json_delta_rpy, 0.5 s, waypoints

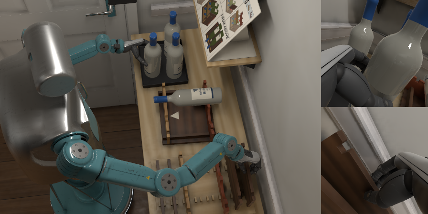R 641 -390 133, -7 -34 -94, 97 -26 2, 7, tips 15 36 124, 24 59 125, 7 59 125. L 475 238 160, 47 -75 -47, -85 -53 -2, 68, tips 15 -6 124, 20 -89 125, 3 -89 125. Base. Camera 130 -742 1671, 17 43 -89, 93 -37 0

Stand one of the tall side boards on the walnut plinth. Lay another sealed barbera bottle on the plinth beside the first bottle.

{"right": {"position": {"x": -0.7, "y": -0.1, "z": 1.0}, "rotation": {"roll": 0.3, "pitch": -0.1, "yaw": 0.0}, "grip": 0.00, "thumb": {"thumb_x": 0.9, "thumb_y": 11.3, "thumb_z": -4.3}, "index": {"index_x": -1.0, "index_y": -5.8, "index_z": -1.8}, "middle": {"middle_x": -0.9, "middle_y": -6.6, "middle_z": -3.2}}, "left": {"position": {"x": -21.4, "y": -41.2, "z": 29.9}, "rotation": {"roll": 11.7, "pitch": -6.2, "yaw": -13.9}, "grip": 0.55, "thumb": {"thumb_x": 7.2, "thumb_y": -36.9, "thumb_z": -7.0}, "index": {"index_x": 0.4, "index_y": 23.2, "index_z": -2.0}, "middle": {"middle_x": 1.1, "middle_y": 13.7, "middle_z": -1.9}}, "base": {"forward": 0.2, "left": 0.3, "turn_left": 0.0}}
